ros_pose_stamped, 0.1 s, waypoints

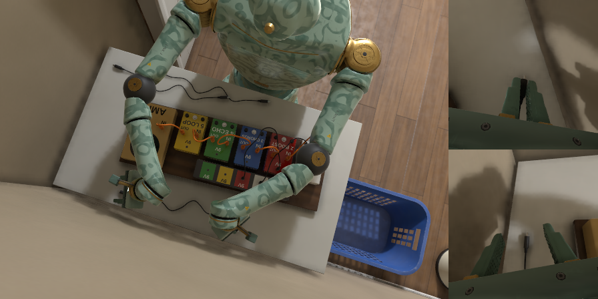R 714 -293 901, 23 -66 -72, -95 -32 -1, 58. L 690 99 854, 16 26 -95, 88 -48 1, 10. Base. Camera 638 37 1944, -16 -6 -98, -37 93 0
right_pose: {position: {x: 0.7137, y: -0.2934, z: 0.9007}, orientation: {x: 0.752, y: -0.541, z: 0.309, w: 0.215}}
right_gripper: {position: 0.0582}
left_pose: {position: {x: 0.6898, y: 0.0995, z: 0.8542}, orientation: {x: -0.849, y: -0.506, z: -0.136, w: 0.073}}
left_gripper: {position: 0.0103}
base: {forward: 0.0000, left: 0.0000, turn_left: 0.000}

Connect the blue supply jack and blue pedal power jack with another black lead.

right_pose: {position: {x: 0.7230, y: -0.2985, z: 0.8494}, orientation: {x: 0.735, y: -0.530, z: 0.349, w: 0.240}}
left_pose: {position: {x: 0.6883, y: 0.0957, z: 0.8575}, orientation: {x: -0.856, y: -0.511, z: -0.064, w: 0.034}}
left_gripper: {position: 0.0000}
base: {forward: 0.0002, left: -0.0007, turn_left: 0.001}
